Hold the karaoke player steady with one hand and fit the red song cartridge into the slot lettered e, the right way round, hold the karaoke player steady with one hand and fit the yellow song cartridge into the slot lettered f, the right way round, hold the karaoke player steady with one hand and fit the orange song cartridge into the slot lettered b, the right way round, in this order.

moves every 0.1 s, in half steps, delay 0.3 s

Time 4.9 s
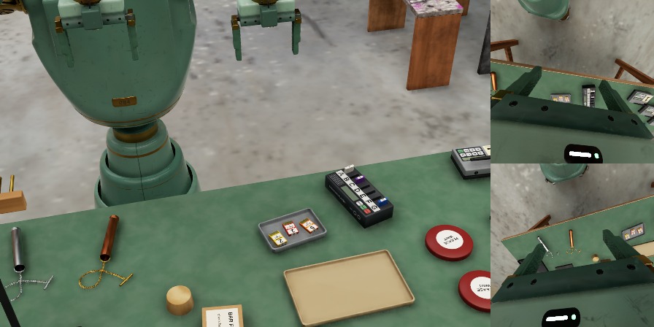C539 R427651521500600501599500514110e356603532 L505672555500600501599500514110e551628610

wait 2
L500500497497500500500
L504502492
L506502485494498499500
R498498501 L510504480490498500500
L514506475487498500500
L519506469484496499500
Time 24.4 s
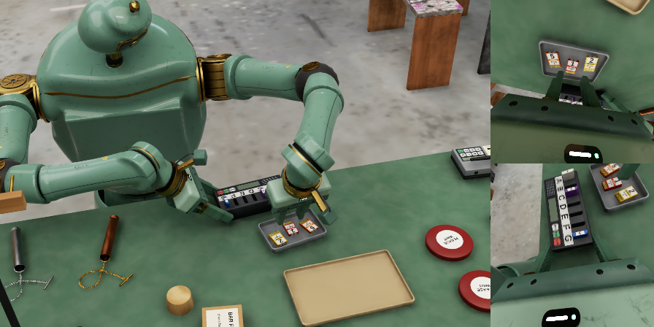C539 R480729501567571522531500405070e373704497 L514724485488594532406500465033e530680539

L501518502
L501512502
L500508500
hold
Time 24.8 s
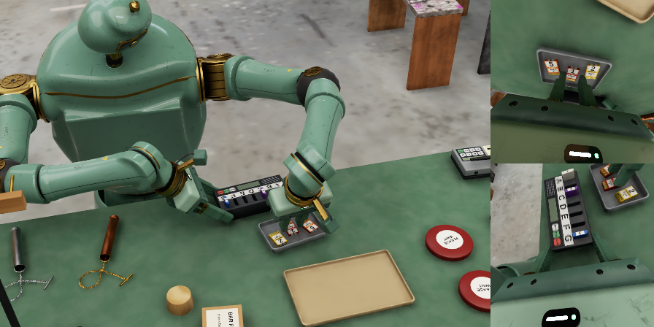C539 R480729501567571522531500405070e373704497 L515728485488594532406500465024e531683539

L498500501
hold
hold
L500498503500500500476
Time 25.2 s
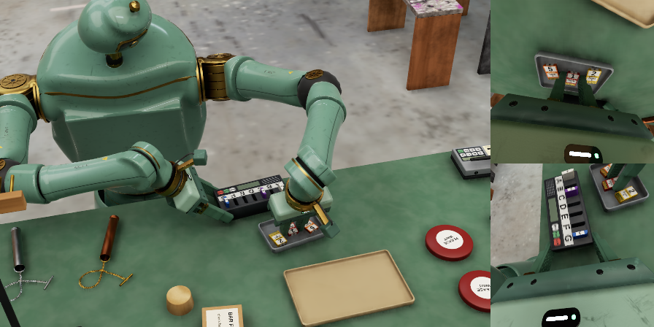C539 R480729501567571522531500405070e373704497 L515731485488594532406500465024e532684538

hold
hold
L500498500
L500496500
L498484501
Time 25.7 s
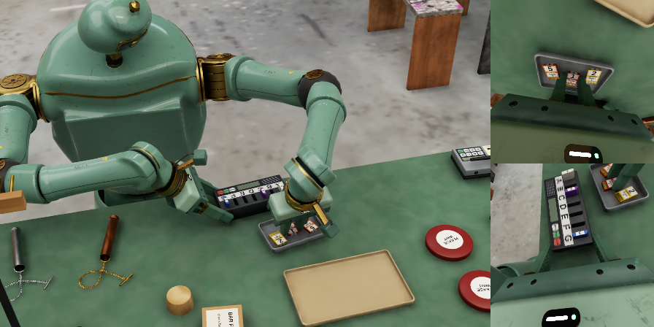C539 R480729501567571522531500405070e373704497 L515731485488594532406500465021e532684539

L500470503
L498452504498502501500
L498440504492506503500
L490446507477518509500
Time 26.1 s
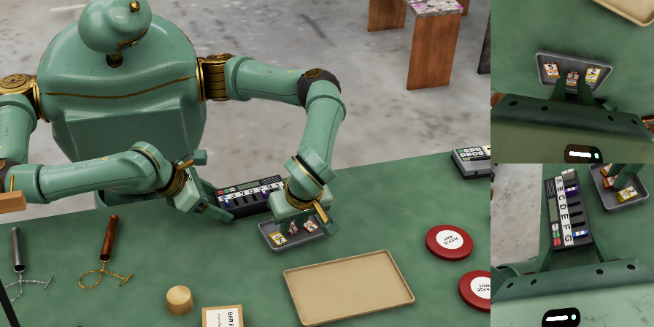C539 R480729501567571522531500405070e373704497 L515729485488594532406500465021e531683538

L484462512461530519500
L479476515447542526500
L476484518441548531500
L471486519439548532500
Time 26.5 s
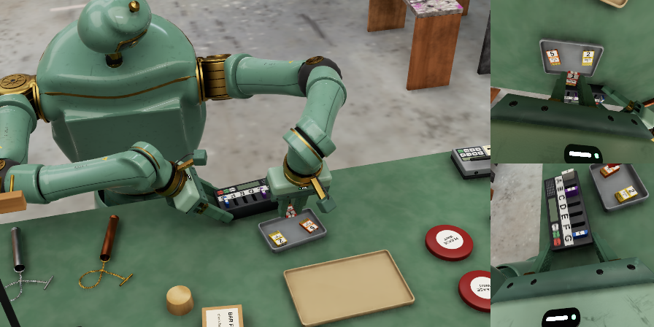C539 R480729501567571522531500405070e373703497 L514719485487596525404494472022e532678542

L471486519439546532500
L471484521438548531500
L471482524437550532500
L469482525437550532500
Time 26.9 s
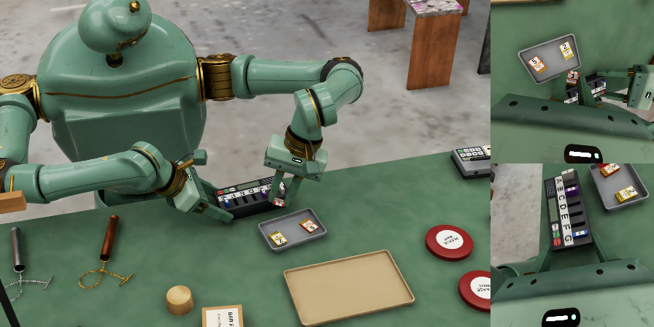C539 R480729501567571522531500405070e373704497 L509716488470595492405471512021e546688557

L471482524441548531500
L472480526441548531500
L471480529438548531500
L471488529441544528500
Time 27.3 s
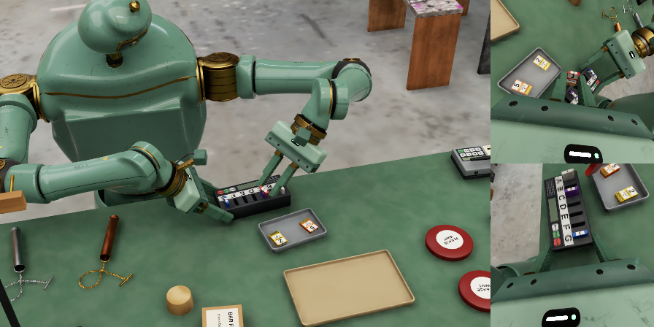C539 R480729501567571522531500405070e373703497 L501712494439572467430470564021e554698574

L475500523452538526500
L480516513470524517500
L482528503486510508500
L486528501
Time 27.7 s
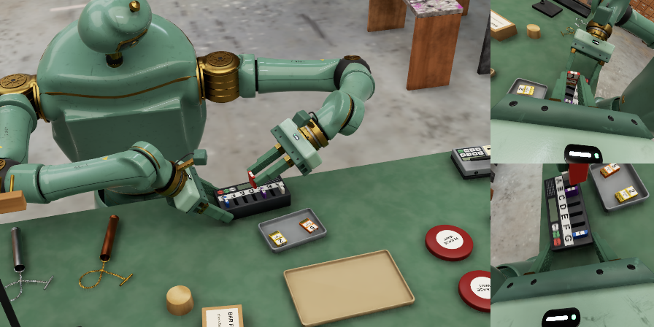C539 R480729501567571522531500405070e373703497 L495709499415542467461492592021e556703585

L491520502
L496512501
hold
hold
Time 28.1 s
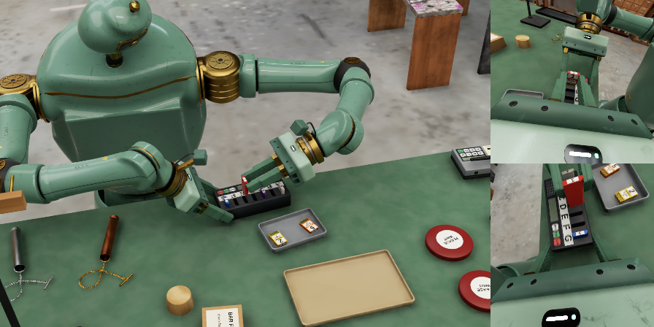C539 R480729501567571522531500405070e373704497 L492714500411534470469500595021e556705586

hold
L500500503500502500500
L500502503498502501500
L500506503498502501500
L501508504
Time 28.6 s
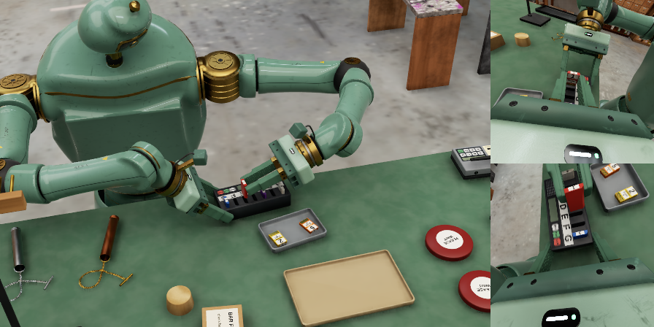C539 R480729501567571522531500405070e373703497 L491715500411534470468499595021e556706586

L501510504
L500510503498502501500
L498510501
L500508500
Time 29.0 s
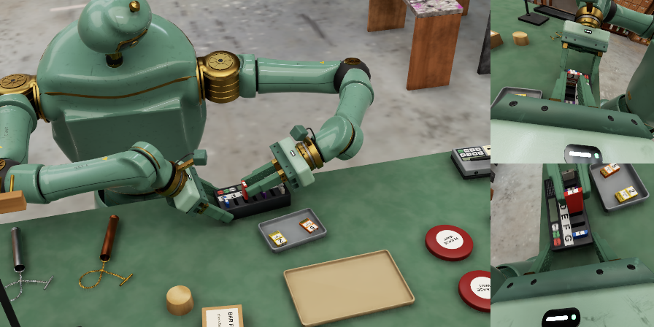C539 R480729501567571522531500405070e373704497 L491717501410533471470500595021e556706586

L500508500
L500508503
L498510501
hold
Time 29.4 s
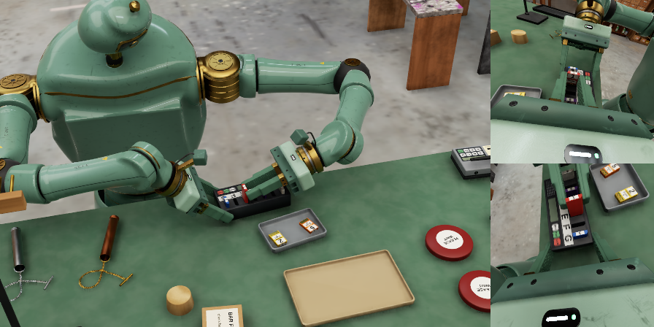C539 R480729501567571522531500405070e373704497 L491719501410533472471500596021e556706586

R500500500 L500500500502500499500
hold
L498500501502500499500
hold
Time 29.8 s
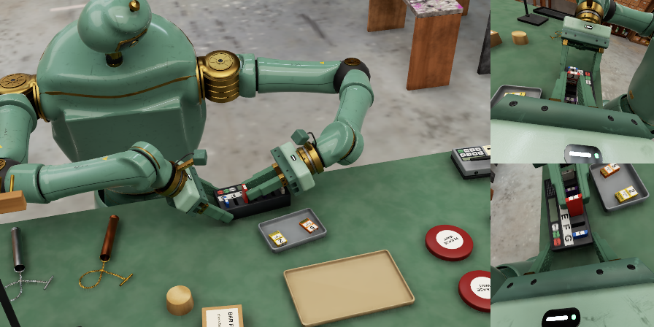C539 R480729501567571522531500405070e373704497 L491719501409531472470501596021e556706587

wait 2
L500494500502500499500
L500492500
hold
L500496503
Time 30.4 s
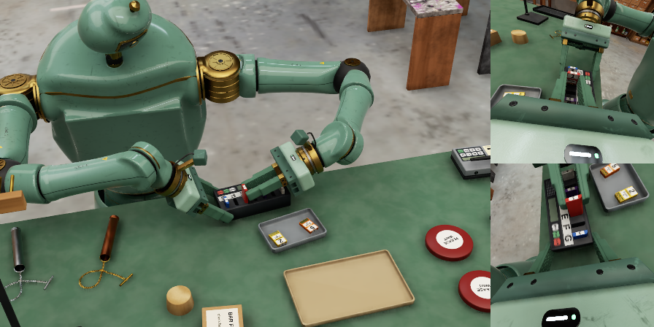C539 R480729501567571522531500405070e373704497 L491719501410532472470500596021e556706587

hold
hold
hold
L500500500503500498500
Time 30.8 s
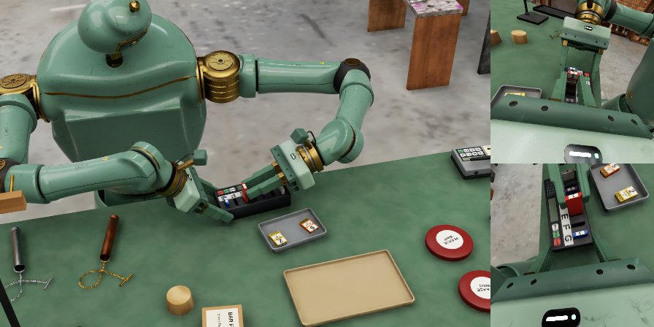C539 R480729501567571522531500405070e373703497 L491718501410533472470500596021e556706586

L500502500505500496500
L498506501
L500508503502500499500
L500508503
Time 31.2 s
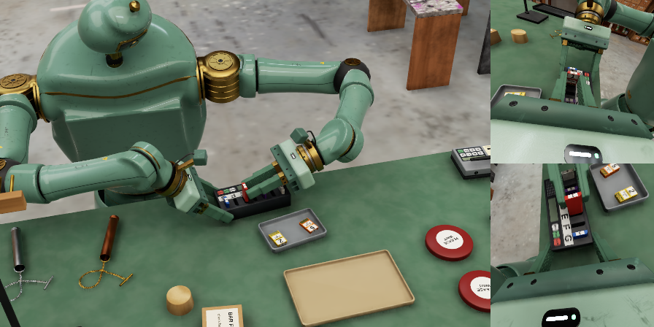C539 R480729501567571522531500405070e373704497 L491718501410533472470499596021e556706586

L501508502
L501506502
hold
hold
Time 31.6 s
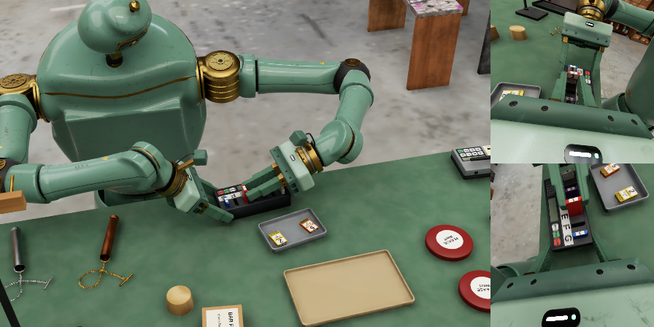C539 R480729501567571522531500405070e373703497 L491720501410535473470498595021e556706586

L500498500500500500510
L500498500500500500509
hold
hold
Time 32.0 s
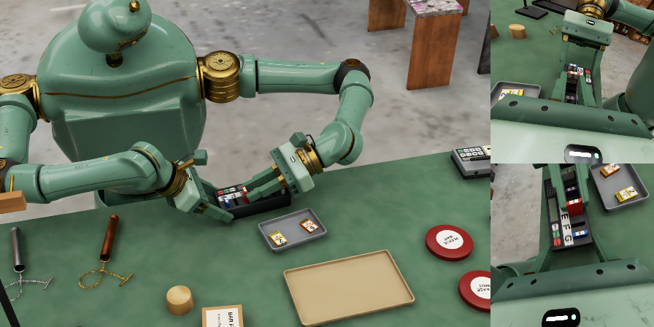C539 R480729501567571522531500405070e373703497 L491721501410535473470498595024e556706586

L500498503
L500486503
L498470501502500499500
L494466499502500493500
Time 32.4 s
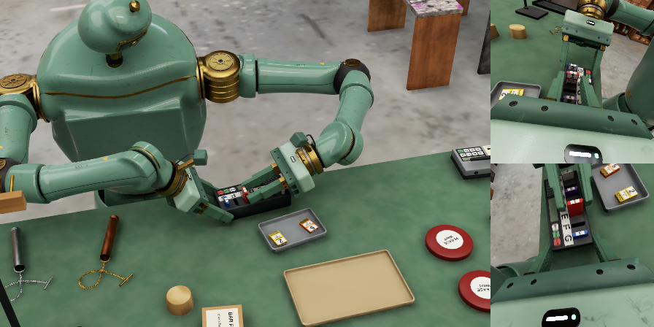C539 R480729501567571522531500405070e373703497 L491721501410535473470498595030e556706586

L493472498504500485500
L492484499506500481500
L493494500506498481500
L496498501503498488500
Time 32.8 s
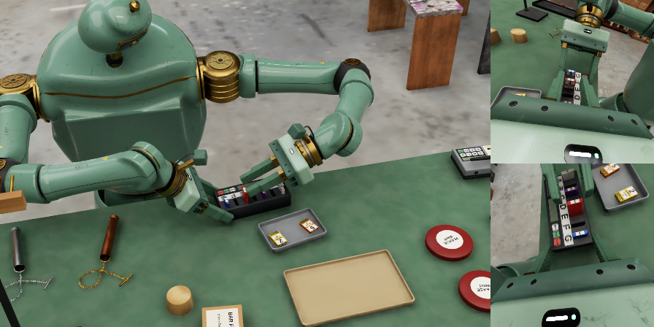C539 R480729501567571522531500405070e373703497 L491715501412538473470498595030e556706585

hold
hold
L498498501500500500470
hold
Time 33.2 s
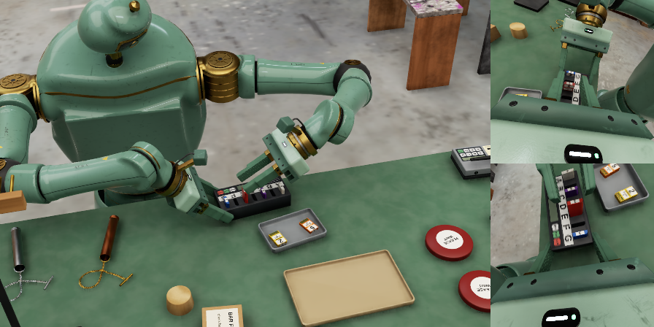C539 R480729501567571522531500405070e373703497 L490714500417549474469498595030e555705582

hold
L500500500
hold
L498504501
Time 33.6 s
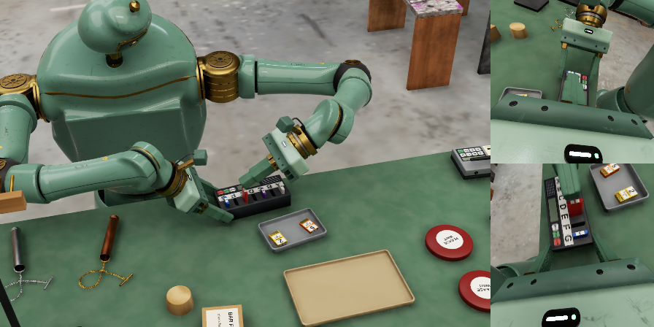C539 R480729501567571522531500405070e373704497 L490714500417549474469498595000e555704582

L498510501
L501516502
L501520502
L500524503
L498524501
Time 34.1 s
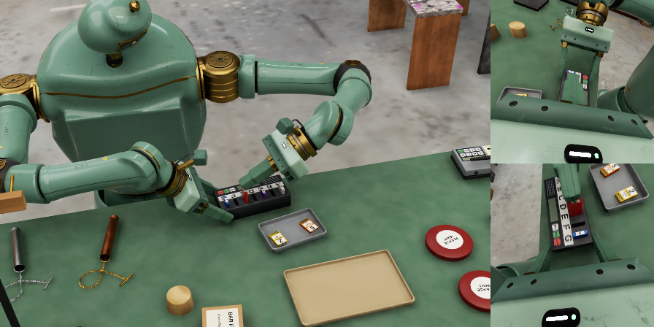C539 R480729501567571522531500405070e373703497 L490715500417549474469498595000e555705582

L500524500
L500520500
L500518500
hold
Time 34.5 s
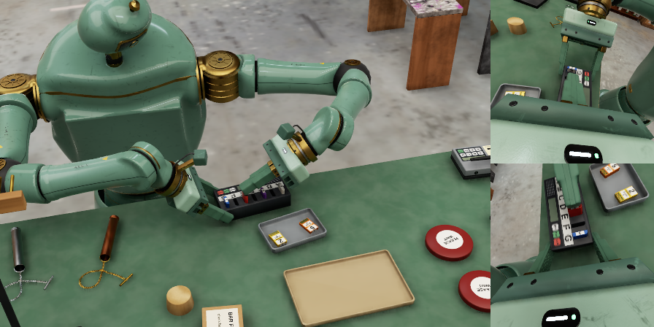C539 R480729501567571522531500405070e373704497 L490719501416548474469498595000e556705583

hold
L499502498
L499486498506500495500
L502466493514490492500
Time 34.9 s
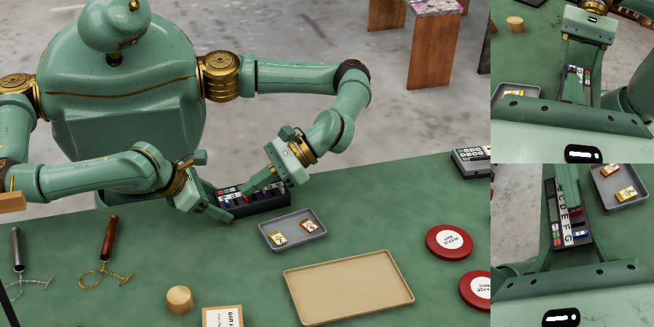C539 R480729501567571522531500405070e373704497 L490719501416547473469499595000e556706583

L508456487523478488500
L517472475541462482500
L522492466559450476500
L525504464565444474500e483468433
